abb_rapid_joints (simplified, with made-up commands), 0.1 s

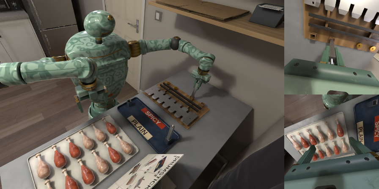R joints 138 44 -103 120 -96 108 -142, 406 -170 236, 0 0 -100, 0 100 0, 110. L joints 120 72 -107 82 -120 111 -110, 507 510 131, 0 0 -100, -99 -11 0, 16. Torso joints 242. Base. Camera 905 -268 754, -58 44 -68, 56 82 6
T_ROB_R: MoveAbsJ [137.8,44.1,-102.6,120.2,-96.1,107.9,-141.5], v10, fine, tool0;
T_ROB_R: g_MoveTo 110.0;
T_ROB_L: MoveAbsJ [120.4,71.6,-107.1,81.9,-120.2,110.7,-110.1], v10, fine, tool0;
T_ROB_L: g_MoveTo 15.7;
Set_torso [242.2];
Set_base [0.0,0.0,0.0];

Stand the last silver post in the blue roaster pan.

T_ROB_R: MoveAbsJ [137.9,44.1,-102.6,120.3,-96.1,107.9,-141.6], v10, fine, tool0;
T_ROB_L: MoveAbsJ [121.6,71.4,-107.2,81.6,-120.7,112.2,-110.9], v50, fine, tool0;
T_ROB_L: g_MoveTo 0.2;
Set_base [0.1,0.1,0.0];
